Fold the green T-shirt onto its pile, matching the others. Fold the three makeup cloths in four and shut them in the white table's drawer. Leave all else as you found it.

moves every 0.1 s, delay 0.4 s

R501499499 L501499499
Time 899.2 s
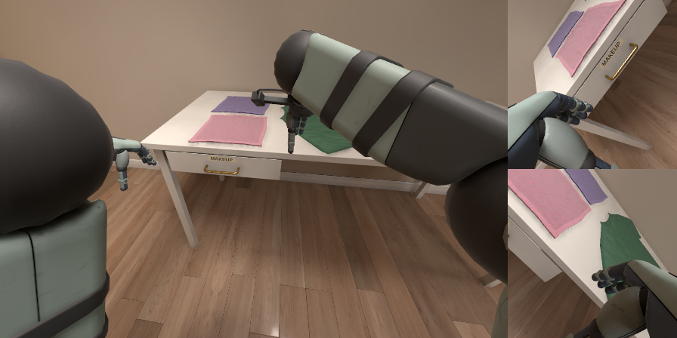C537 R525554352500600500521500598080t513490603i518589604m503590605r489590602e542519262 L430568336500600501480501402081t513510603i518411604m503411605r489410602e467512269 E512537

hold
R500500499
Re502497501 Le501498502
R501500498 L500500499
Re505494501 Le501495504
Re505493502 Le502494504
Re505491502 L501499499e502493505
Re505491502 Le502493505
Re506490503 Le502492505
Re507489503 Le502491506
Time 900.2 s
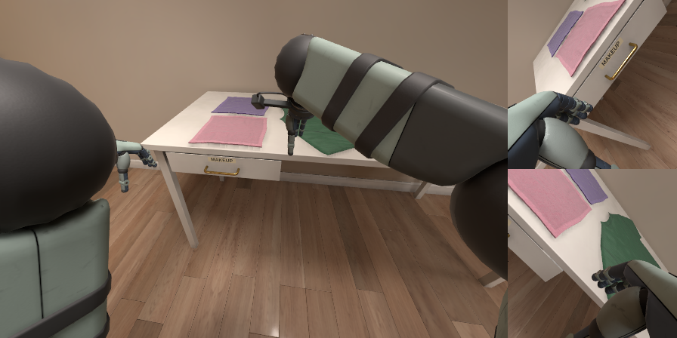C537 R525556351500600500521500598080t513490603i518589604m503590605r489590602e543518262 L430570336500600501480501402081t513510603i518411604m503411605r489410602e467512270 E512537

Re507488503 L501500498e502490507
Re507487504 Le502489507
Re507486504 Le501488508
R500500499e506486504 Le501487508
Re506486505 Le500487509
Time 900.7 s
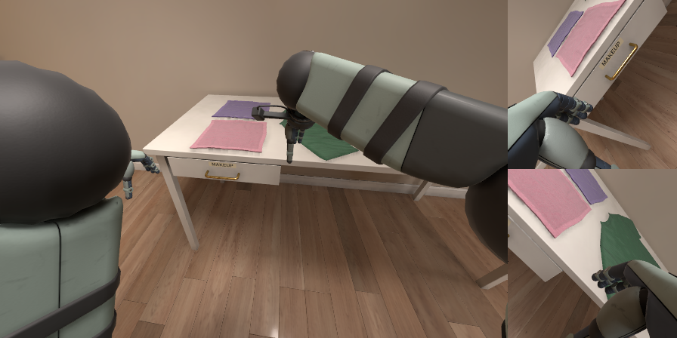C537 R525562351500600500521500598080t513490603i518589604m503590605r489590602e547518263 L430577336500600501480501402081t513510603i518411604m503411605r489410602e468513273 E512537

Re507485506 Le500487510
Re507485506 Le500486510
Re506484506 Le499486510
Re505485506 Le499486511
Re505485506 Le499487511
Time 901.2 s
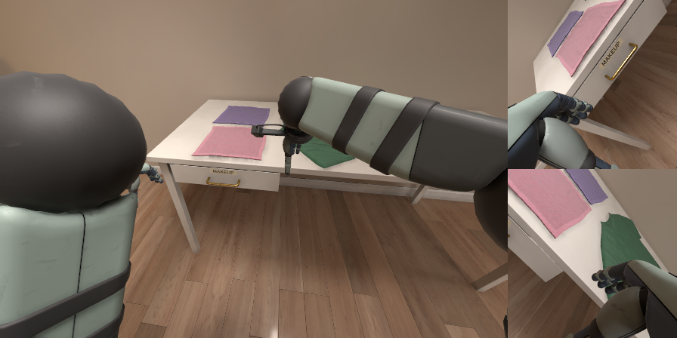C537 R525572351500600500521500598080t513490603i518589604m503590605r489590602e550519265 L430586336500600501480501402081t513510603i518411604m503411605r489410602e468515277 E512537

Re505486507 Le498487511
Re504486507 L501499498e498487511
Re503486507 Le498488512
Re503486507 Le497488512
Re503486508 Le496488512
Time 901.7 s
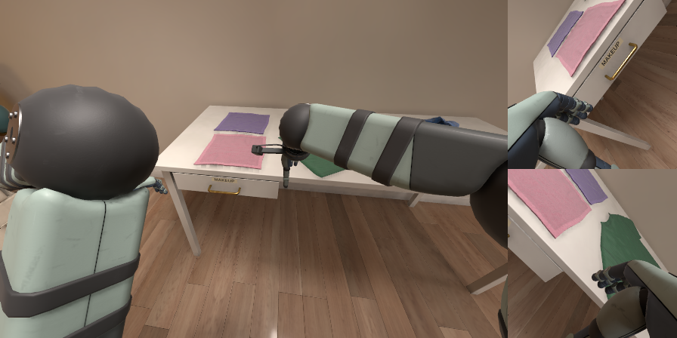C537 R525583351500600500521500598080t513490603i518589604m503590605r489590602e553521268 L430597336500600501480501402081t513510603i518411604m503411605r489410602e467518282 E512537

Re503487508 Le496488512
Re502487508 Le496489512
Re502488508 L500500498e496490513
Re501488508 Le495490512
Re501488508 Le495490512
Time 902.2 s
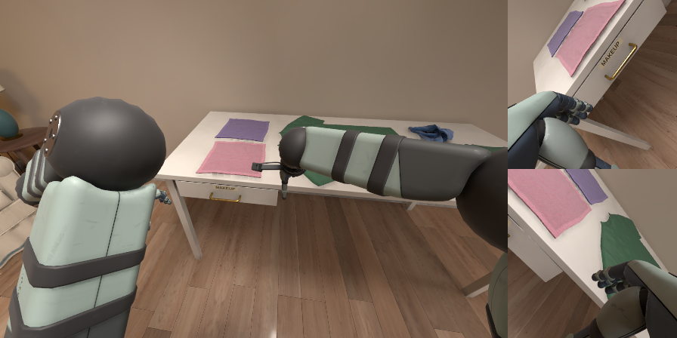C537 R525594351500600500521500598080t513490603i518589604m503590605r489590602e555524272 L430608336501600501480501402081t513510603i518411604m503411605r489410602e465522288 E512537

Re501489508 Le496491512
Re501489508 Le496492512
R501499498e500489508 L501499498e496492512
Re500489508 L501498498e496492512
Re500490508 Le496493511
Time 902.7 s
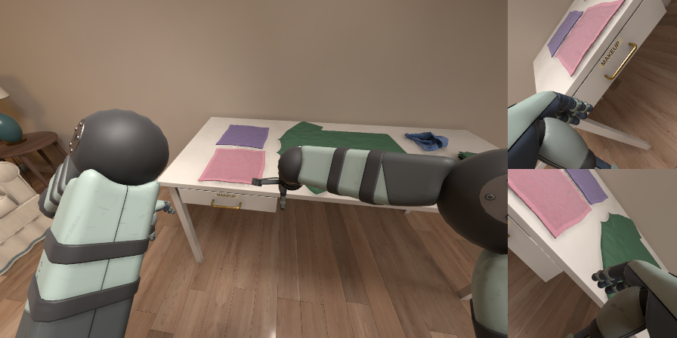C537 R525605351501600500521500598080t513490603i518589604m503590605r489590602e556528275 L430620336501600501480501402081t513510603i518411604m503411605r489410602e462527295 E512537

Re499491508 Le496494511
Re499491508 Le496494511
Re499491508 Le496494510
Re499492508 L500499499500500501500e496495510
Re499492508 L500499498e496495510
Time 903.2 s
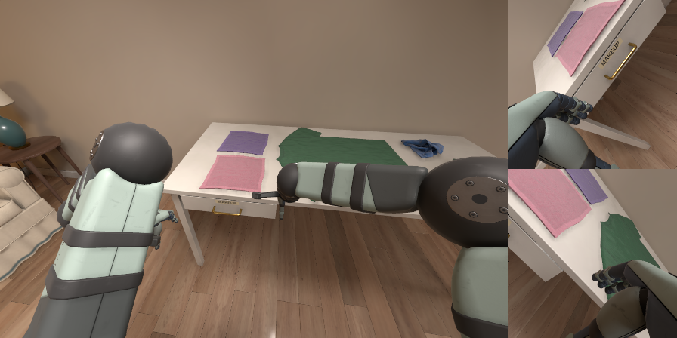C537 R525616351501600500521500598080t513490603i518589604m503590605r489590602e555533279 L430631336501600501480501402081t513510603i518411604m503411605r489410602e459534301 E512537

Re499493507 Le496496509
Re499495506 Le497498507
Re499496504 Le498498505
R501498499e499497504 Le498498505
Re499497504 Le499499504
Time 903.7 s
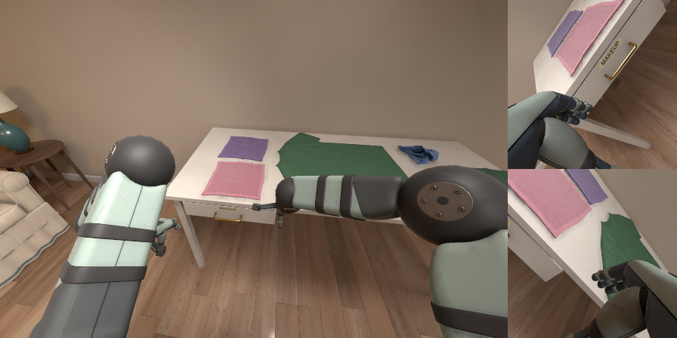C537 R525628351501600500521500598080t513490603i518589604m503590605r489590602e555539283 L430642336500600501480501402081t513510603i518411604m503411605r489410602e456542306 E512537

Re499497503 L501498499e499499504
Le499499503
L500498499
Re500500502 Le500500502
hold
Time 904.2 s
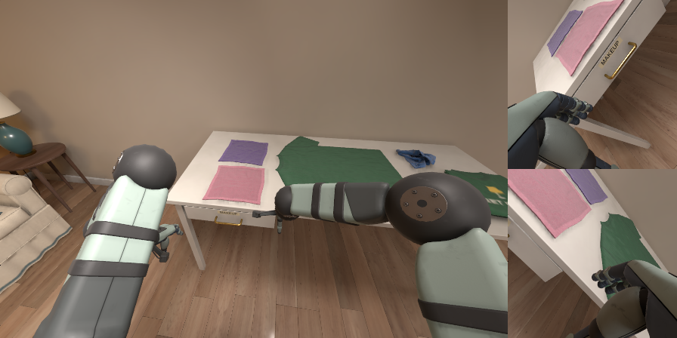C537 R525634351501600500521500598080t513490603i518589604m503590605r489590602e554543285 L430648336500600501480501402081t513510603i518411604m503411605r489410602e455547308 E512537

hold
hold
hold
E498500
E482500
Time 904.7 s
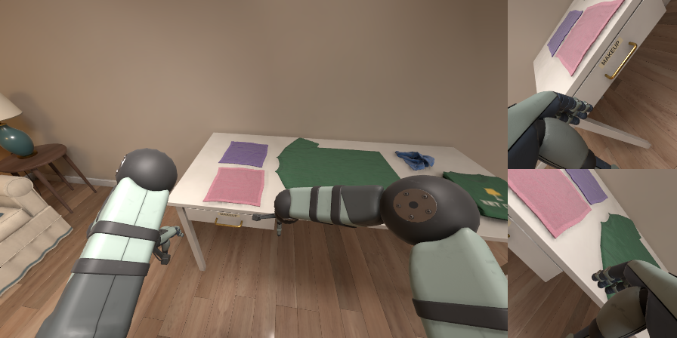C537 R525636351501600500521500598080t513490603i518589604m503590605r489590602e554545285 L430651336500600501480501402081t513510603i518411604m503411605r489410602e455549309 E512537

E455501
E431501
E425501
E441501
hold
hold
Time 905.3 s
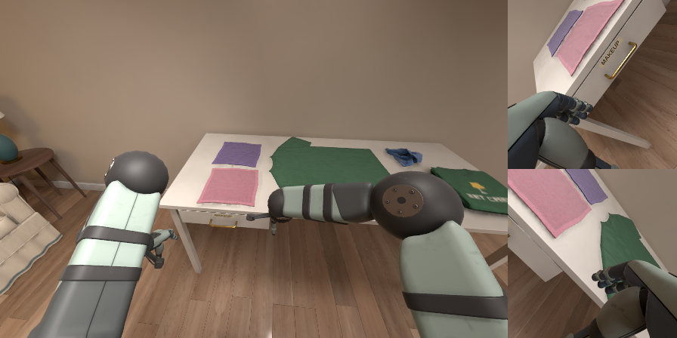C537 R511636353501600500510500599080t513490603i518589604m503590605r489590602e548545291 L418651328500600501490501400081t513510603i518411604m503411605r489410602e446549303 E506537

hold
hold
hold
hold
hold
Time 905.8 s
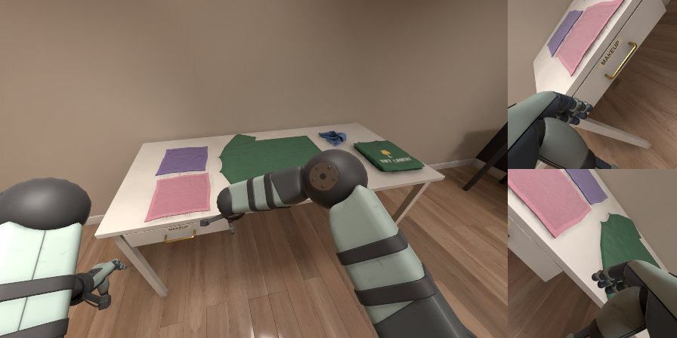C538 R480636352501600500486500599080t513490603i518589604m503590605r489590602e531545301 L396650305500600501515501401081t513510603i518411604m503411605r489410602e429549288 E491537

B501498500
B503492501
B506484502
B510475502
B513467503
R503500500500500501500 B516460504
B518455504
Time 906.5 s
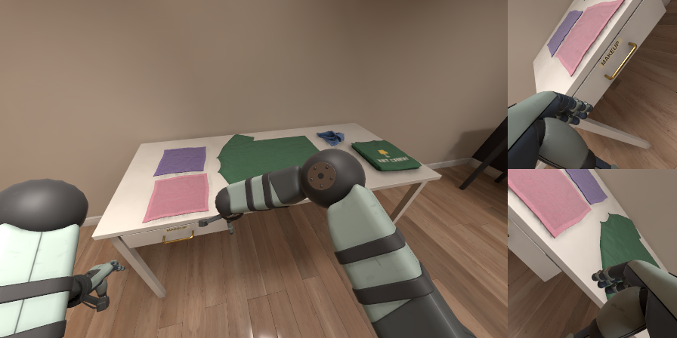C538 R480636352501600500485500599080t513490603i518589604m503590605r489590602e533545302 L397651305500600501515501401081t513510603i518411604m503411605r489410602e431549289 E491537

B520449505
L501499499 B521446506
B523441506
B524438506
B525436506
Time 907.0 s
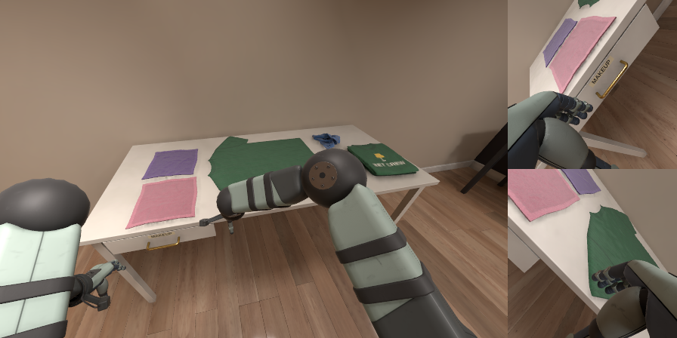C538 R480636352500600500485500599080t513490603i518589604m503590605r489590602e534545303 L396650305500600501515501401081t513510603i518411604m503411605r489410602e432549289 E491537

B526436506
B526435506
B525437506
B524440506
B523442506
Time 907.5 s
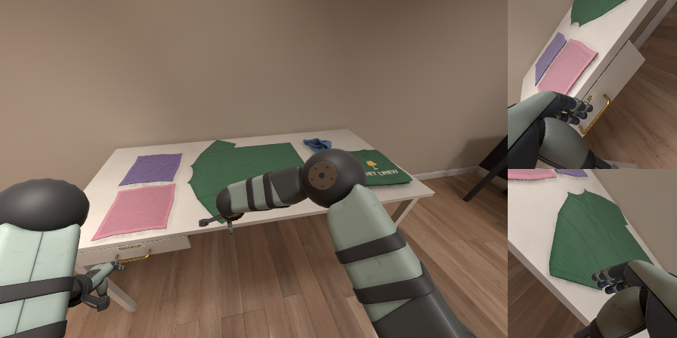C538 R480636352500600500485500599080t513490603i518589604m503590605r489590602e534545303 L396650305500600501515501401081t513510603i518411604m503411605r489410602e432549290 E491537

B521447505
B519453504
B516459504
B514464504
B511472503
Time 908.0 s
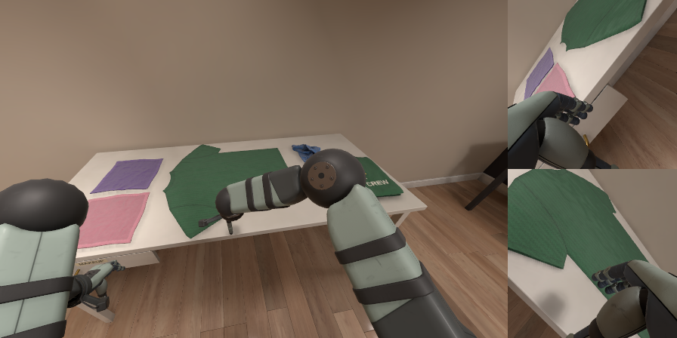C538 R479636352500600500485500599080t513490603i518589604m503590605r489590602e530545300 L396650304500600500515501401081t513510603i518411604m503411605r489410602e428549287 E491537

B508480502
B504488501
hold
hold
hold
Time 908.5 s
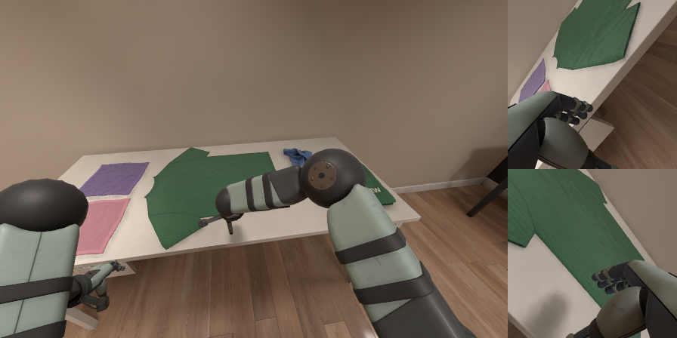C538 R479636351500600500485500599080t513490603i518589604m503590605r489590602e530544301 L396650304499600500515500401081t513510603i518411604m503411605r489410602e428548288 E491537

hold
hold
hold
hold
hold
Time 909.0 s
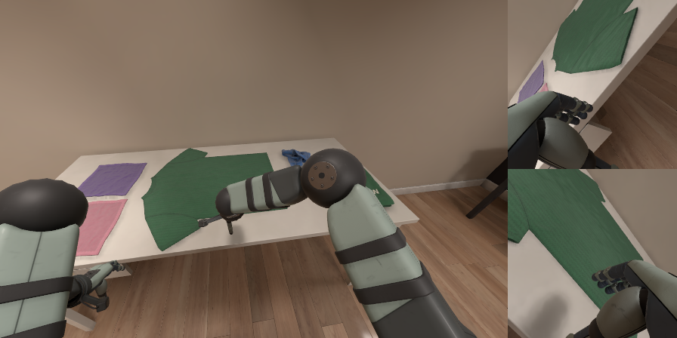C538 R480636352500600500485500599080t513490603i518589604m503590605r489590602e531545301 L396650305500600501515501401081t513510603i518411604m503411605r489410602e429549288 E491537

R502499500 L501499500
R508500505t500503501i500497501m500496500r500496500 L504499504t500497501i500503501m500504500r500504500
R516502511t500507501i500493501m500493500r500493500 L507499510t500493501i500507501m500507500r500507500
R525504518t500510501i500490501m500490500r500490500 L510498518t500490501i500510501m500510500r500510500
R531505523t500511500i500489500m500489500r500490500 L512498522t500489500i500511500m500511500r500511500
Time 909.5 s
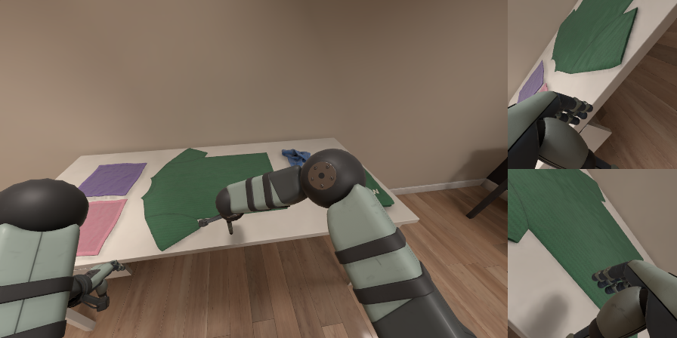C538 R480636352500600500485500599080t513490603i518589604m503590605r489590602e531545301 L396650305500600501515501401081t513510603i518411604m503411605r489410602e429549288 E491537

R534505525t500511500i500490500m500489500r500489500 L513499524t500489500i500510500m500511500r500511500
R534505526t500503500i500501500m500499500r500494500 L513499524t500497500i500499500m500501500r500506500
R533506526t500512500i500494500m500496500r500494500 L513499524t500488500i500506500m500504500r500506500
R533506525t500502500i500499500m500499500r500499500 L512499524t500498500i500501500m500501500r500501500
R534506525t500504500i500497500m500495500r500497500 L513499524t500496500i500503500m500505500r500503500
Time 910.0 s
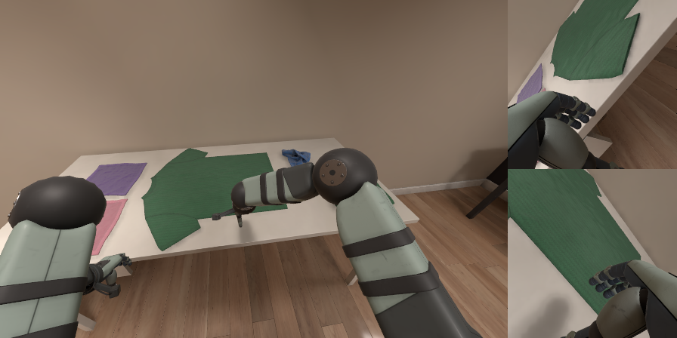C538 R491638361500600500485500599064t513501605i518577605m503578605r490578602e540546304 L400650313500600500515500401064t513499605i518423605m503422605r490422602e438549290 E491537

R533506525i500497500m500496500 L513499524i500503500m500504500e507497499
R532508525t501514499i500493500 L512499524t501486499i500507500e500494497
R532509525t500501500i500501500m500499500 L511499523500500500500t499500500i500499500m500501500e499496498
R532511524t500498500i500500499m500499500 L511499523t500502500i500501500m500501500
R530514523i500501500 L511501523i500499500
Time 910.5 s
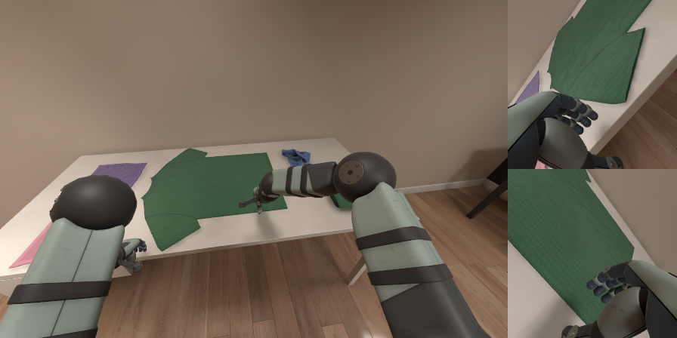C538 R509642375500600500485500599051t513509605i518573606m503573605r490572602e550552307 L407650327500600500515500401051t513491605i518427606m503428605r490428602e446548290 E491537

R529519522 L511507523
R525521520 L509512521
R519521514 L506515515
R510517507 L503516508
R504509502 L501510502
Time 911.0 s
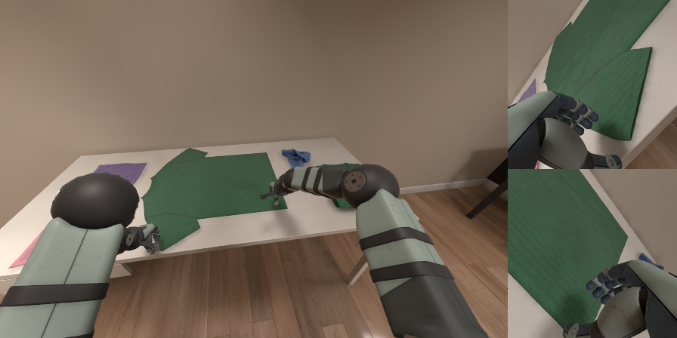C538 R526649389500600500485500599047t513510605i518570605m503570605r490571602e555563311 L413651340500600500515500401047t513490605i518430606m504430605r490430602e448549290 E491537

hold
hold
hold
hold
hold
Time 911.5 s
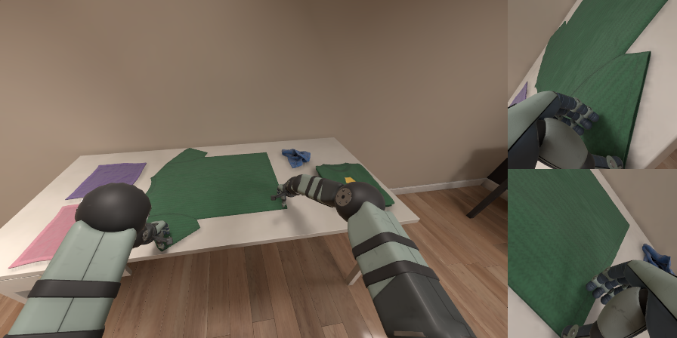C538 R533658395500600500485500599048t513509605i518570606m503570605r490571602e555572311 L416657346500600500515500401048t513491605i518430606m504430605r490430602e448555292 E491537

R500499498
R500498497 L499498498
hold
hold
hold
R500501499 L500502499
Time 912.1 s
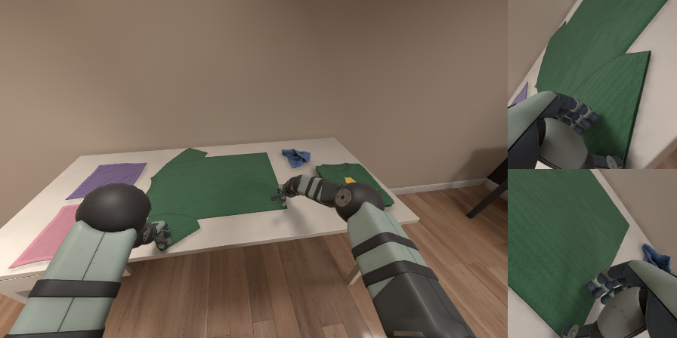C538 R533658395500600500485500599048t513509605i518570606m503570605r490571602e555571312 L416657346500600500515500401048t513491605i518430606m504430605r490430602e448555292 E491537

R500503499 L500504499
R499506499 L499506500
R500507499 L498507500
R500508499 L498508500
R500508499 L499508500
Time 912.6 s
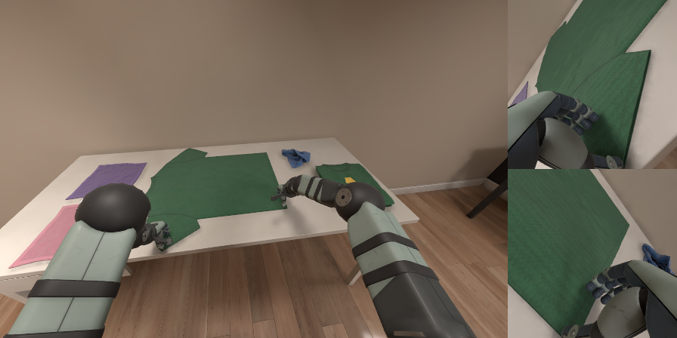C538 R533658395500600500485500599048t513509605i518570606m503570605r490571602e555572312 L415658346500600500515500401048t513491605i518430606m504430605r490430602e447555293 E491537

R500506499 L499506500
R500504498 L499505500
hold
R499500499
hold
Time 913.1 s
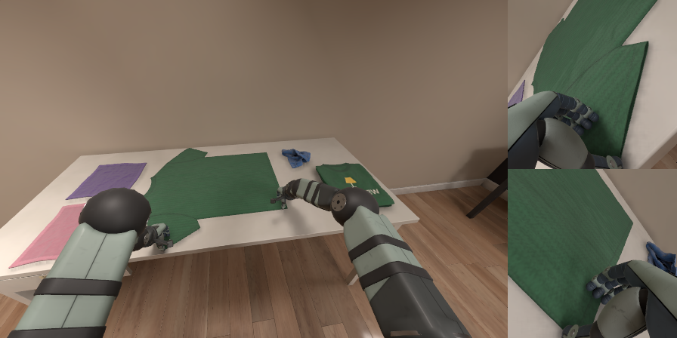C538 R533663395500600500485500599048t513509605i518570606m503570605r490571602e554576312 L415662347500600500515500401048t513491605i518431606m504431605r490430602e446559294 E491537

hold
R500502499
R500503499 Li500498500m500498501
R500503498 Li500498499
Ri500501499
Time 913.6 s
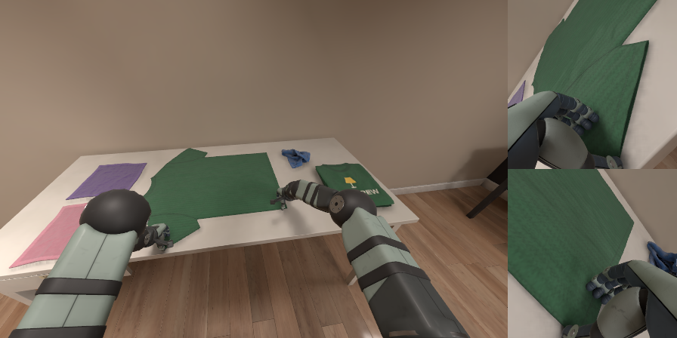C538 R533663395500600500485500599048t513509605i518570606m503570605r490571602e553577312 L414662348500600501515501401047t513491605i518431606m504431605r490430602e445560294 E491537

hold
Lt499500499m499498500
Rt500502500i500498500m500499500r500498500 Lt500498499i500501500m499501500r500502500
Rt500505500i500495501m500496501r500495500 Lt500495500i500505501m500505500r500505500
Lt500495501
Rt500505500i500495501m500496501r500495500 Lt500495501i500505501r500505500
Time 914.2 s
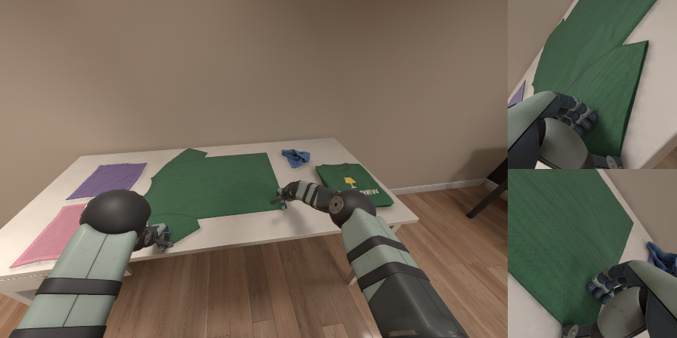C538 R533664396500600501485499599047t513509605i518569605m503569605r490570602e553578313 L414662348500600501515501401048t513491604i518430605m503431605r490430602e445560294 E491537

Rt500504500i500495500m500495500r500495500 Lt500496500i500505500m500505500r500505500
Rt500504500i500494500m500495500r500495500 Lt500496500i500505500m500505500r500505500
Rt500504500i500493500m500495500r500495500 Lt500496500i500506500m500505500r500505500
Rt500504500i500494500m500495500r500495500 Lt500496500i500505500m500505500r500505500
Rt500505500i500493500m500495500r500495500 Lt500496500i500506500m500505500r500505500
Rt500505500i500492500m500495500r500495500 Lt500495500i500506500m500505500r500505500
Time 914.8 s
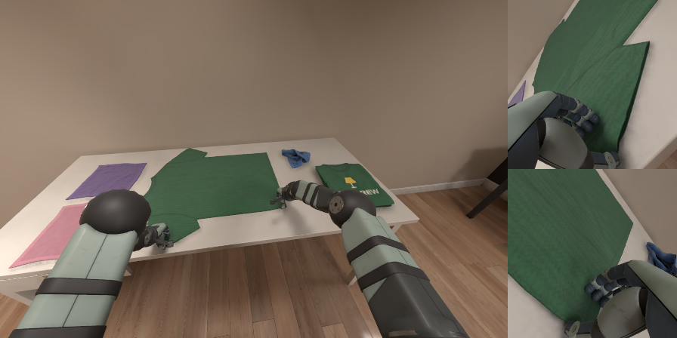C538 R533663396500600501485499599036t513515605i517564606m503564605r490563602e553578312 L414662348500600501515501401037t513485605i518435606m504436605r490437602e445560294 E491537

Rt500505500i500492500m500495500r500495500 Lt500495500i500506500m500505500r500505500
Rt500505500i500492499m500495500r500495500 Lt500495500i500506500m500505500r500505500
Rt499505500i500491499m500495500r500495500 Lt500495500i500507500m500505500r500505500
Rt499505500i500492499m500495500r500495500 Lt500495500i500507500m500505500r500505500
Rt500506500i500493500m500495500r500495500 Lt500495500i500507500m500505500r500505500
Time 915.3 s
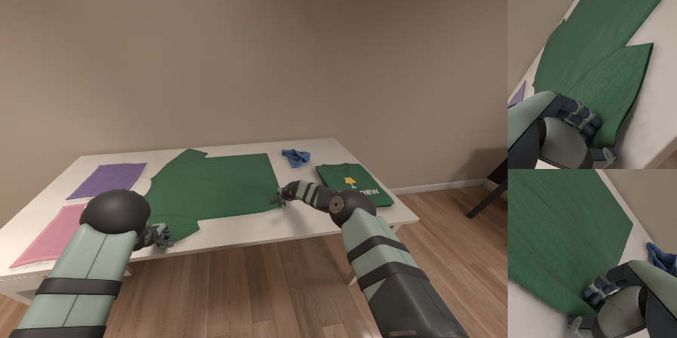C538 R533663396500600501485499599023t513521605i518556606m503557605r490556602e554577312 L414662348500600501515501401025t513479605i517441606m504442605r490444602e445560294 E491537

Rt500506500i500493500m500495500r500494500 Lt500495500i500508499m500505500r500505500
Rt500506500i500493499m500495500r500494500 Lt500494500i500508499m500506500r500505500
Rt500507499i500492498m500495500r500494500 Lt500494499i500508499m500506499r500505500
Rt500508499i500494498m500495500r500494500 Lt500494499i500507499m500506499r500505500
Rt500504499i500497499m500494500r500494499 Lt499493500m500506500r500506500
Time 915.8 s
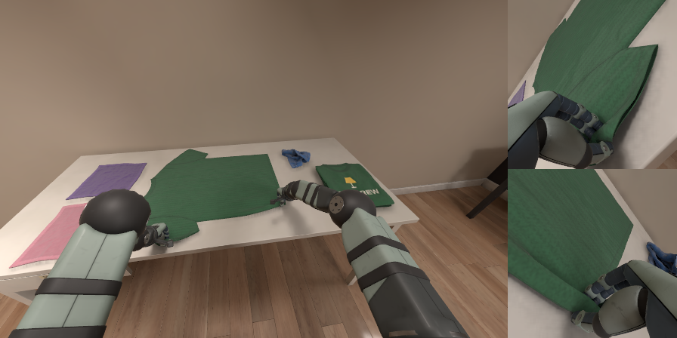C538 R533663396500600501485499599008t513528605i518547606m503550605r490548602e553577312 L414662348500600501515501401011t513472605i517449606m504449606r490452602e445559294 E491537

Rm500494500 Lt499498499i500502499
Rm500494499
Rt501521493i498489496m500496497 Lt501480493i499512496m500506497
Rt504534484i497482491m501493495 Lt503466484i498520491m501509494
Rt506544474i497476486m501490492 Lt506457475i497525487m501512493
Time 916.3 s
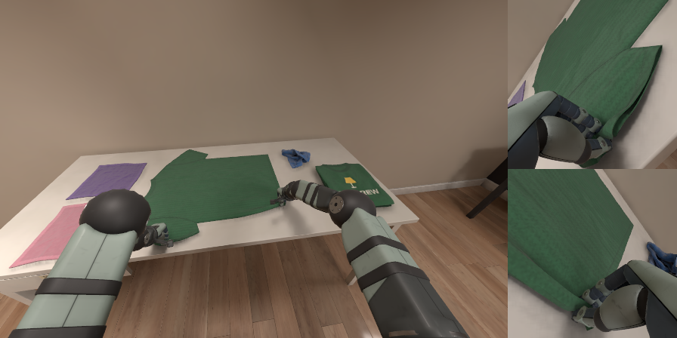C538 R533663396500600501485499599002t513529606i518543606m503543606r489540603e553577313 L414662348500600501515501401002t513470606i518455606m503455606r489459603e445559294 E491537

Rm501489493
hold
hold
hold
hold
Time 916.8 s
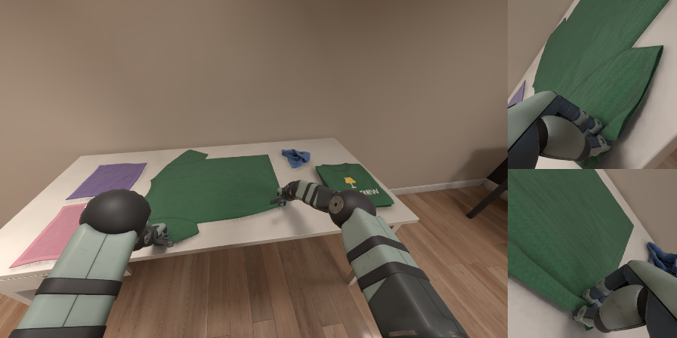C538 R533663396500600501485499599000t513531605i518544606m504543605r489539602e553578313 L414662348500600501515501401000t513468606i518456606m503456606r490461603e445560294 E491537

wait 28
R501498496 L500499496
R501494493 L501494493
R502491487 L502491486
R504489479 L503490479
R505492475 L504493475e501488496
R504496475 L505497475e495488496
R503499475e515489496 L504499476
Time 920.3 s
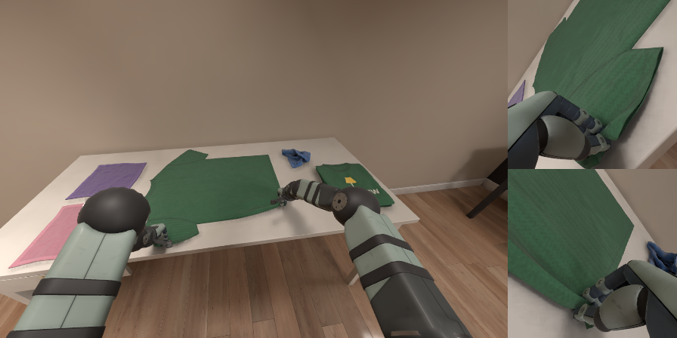C538 R533662392500600500485500599000t513531605i518544606m504543606r489539602e556572311 L415660344500600500515500401000t513468606i518456606m503456606r490461603e447557292 E491537

R503499475 L503499476
R504499475 L504499475
R504499475 L504499475
R504499475 L504499475
R504499475 L503499475
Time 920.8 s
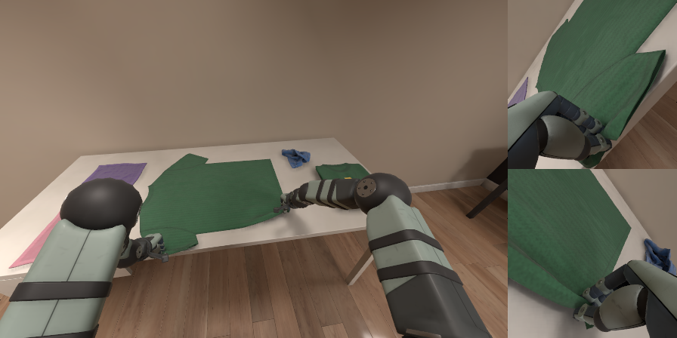C538 R535660380500600500485500599000t513531605i518544606m504543606r489539602e565563309 L417659332500600500515500401000t513468606i518456606m503456606r490461603e446551291 E491537

R504499475 L503500475
R503500476 L503500475
R503499476 L504499475
R504499475 L504499475
R504499475 L504500475
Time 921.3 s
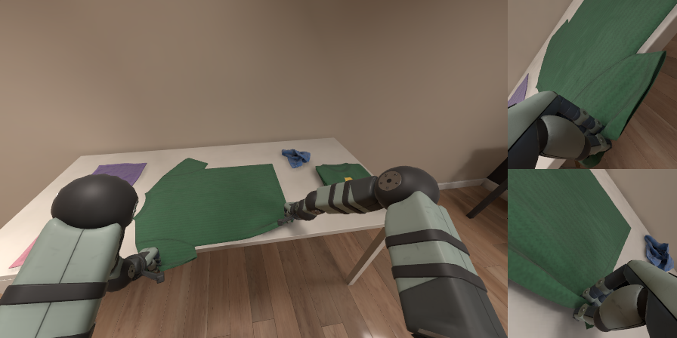C538 R537660367500600500485500599000t513531605i518544606m504543606r489539602e570557307 L419659319500600500515500401000t513468606i518456606m503456606r490461603e446548290 E491537

R504499475 L504500475
R504499475 L503500475
R503500476 L503500476
R502500481 L503499480
R502500486 L502499486
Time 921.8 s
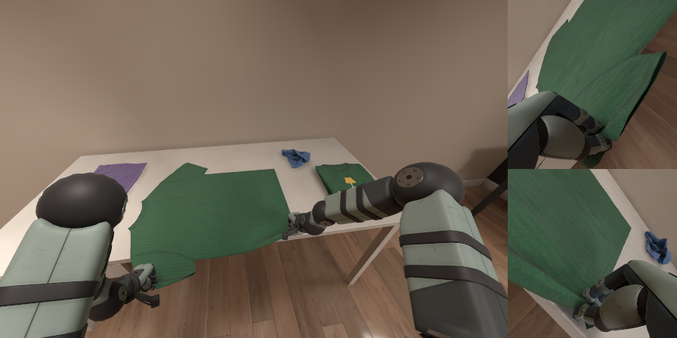C538 R539659354500600500485500599000t513531605i518544606m504543606r489539602e575553304 L421659306500600500515500401000t513468606i518456606m503456606r490461603e441548290 E491537

R501499492 L501500492
hold
hold
hold
L499499499
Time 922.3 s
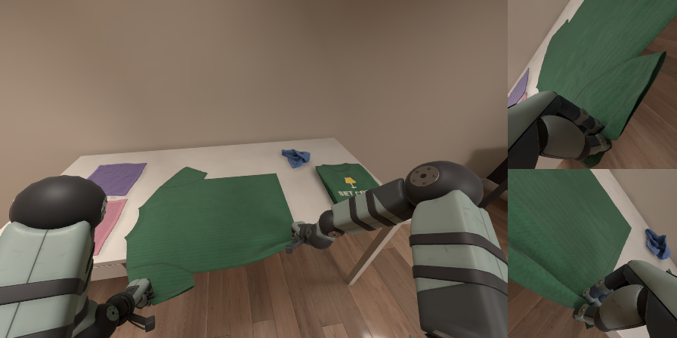C538 R541660345500600500485500599000t513531605i518544606m504543606r489539602e578551303 L422659297500600500515500401000t513468606i518456606m503456606r490461603e434548289 E491537

hold
E501503
E507521
E516551
E524581
E529596
E527589
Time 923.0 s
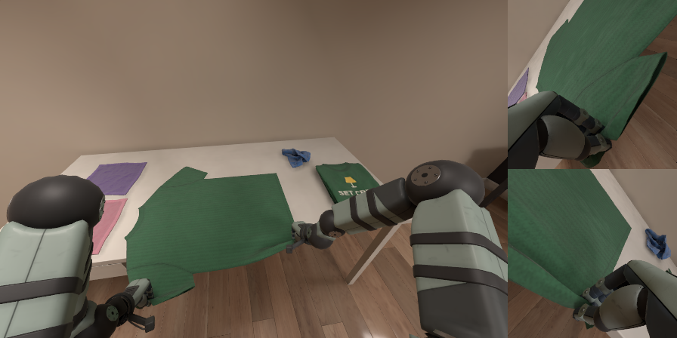C539 R542659345500600500486500599000t513531605i518544606m504543606r489539602e578551302 L423658298500600500515500401000t513468606i518456606m503456606r490461603e435548290 E492539

E518561
hold
hold
hold
hold
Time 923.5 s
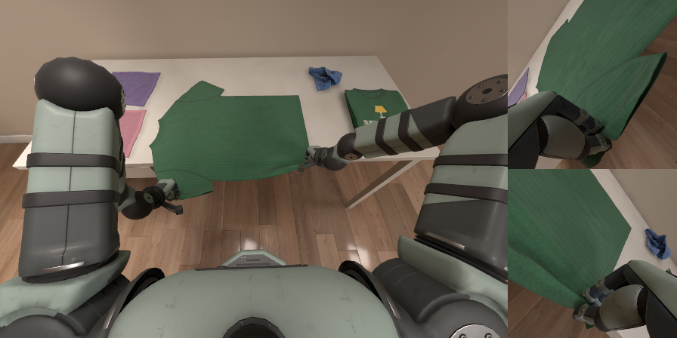C564 R556650345500600500499500600000t513531605i518544606m504543606r489539602e588542298 L432649314500600500502500400000t513468606i518456606m503456606r490461603e443539304 E499563

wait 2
R500498499499500500500 L500494499499500500500e511494498
R500496500498500500500 L500486500497500500500e518486493
R500493501497499500500 L500479503496500500500
R500491501496499500500 L500474506496500500500
R500491503495500500500 L499472509495500500500
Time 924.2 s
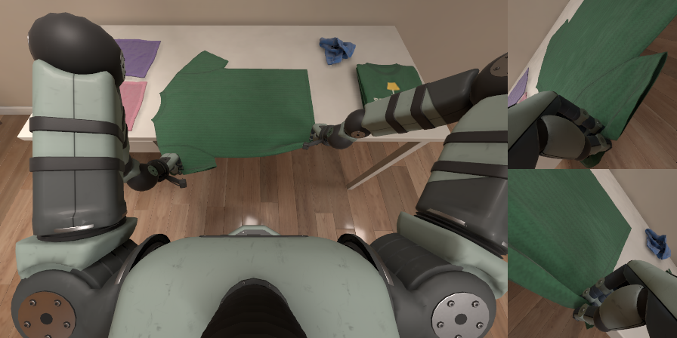C566 R558649345500600499500501600000t513531605i518544606m504543606r489539602e588541298 L434648315500600500501500400000t513468606i518456606m503456606r490461603e446537305 E500566

R500491504495500500500 L499473512495500500500e517474479
R500492505495500500500 L499476516495500500500e506474479
R499492506495500500500 L499478519495500500500e498477480
R499492506496500500500 L499479521496500500500e500484485
R500493506496500500500 L500481522496500500500
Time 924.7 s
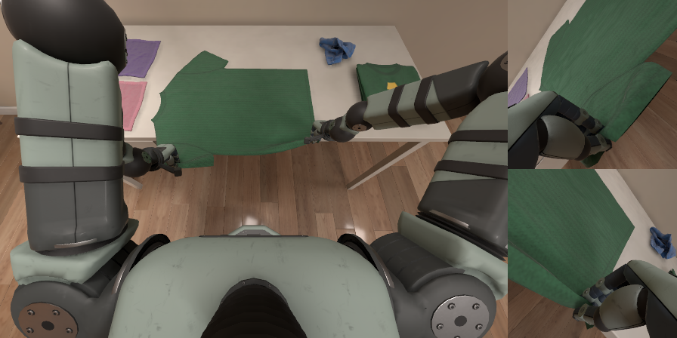C566 R558646346500600492499508600000t513531605i518544606m504543605r489539602e587538297 L433636319500600492501492400000t513468606i518456606m503456606r490461603e456523296 E500566

R500494507496500500500 L500483524496500500500
R500495508496500500500 L500485525496500500500
R499496508496500500500 L500487526496500500500
R499496508496500499500 L499488526496500500500
R500496508496500499500 L499490527496500499500
